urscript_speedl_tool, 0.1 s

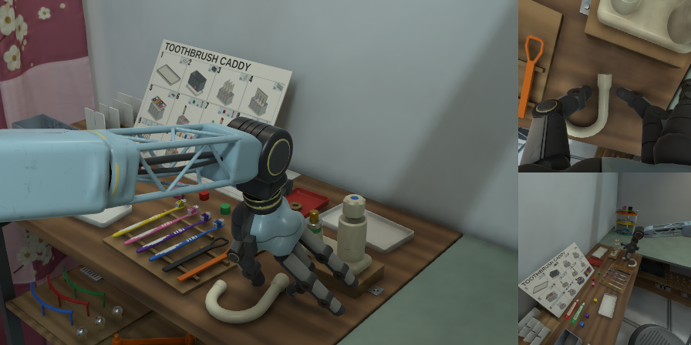R 27 650 922, 11 97 20, 90 -1 -44, 41, tips 0 -33 176, 30 125 157, 0 31 178, -30 124 158. Camera 683, 0 44 90, 100 0 0

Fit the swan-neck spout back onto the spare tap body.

speedl(in_tool([0.000, 0.000, 0.000, 0.00, 0.00, 0.00]), a=5)
rq_move(185)
set_thumb([0.000, 0.000, 0.000])
set_index([0.000, 0.000, 0.000])
set_middle([0.000, 0.000, 0.000])
set_ring([0.000, 0.000, 0.000])
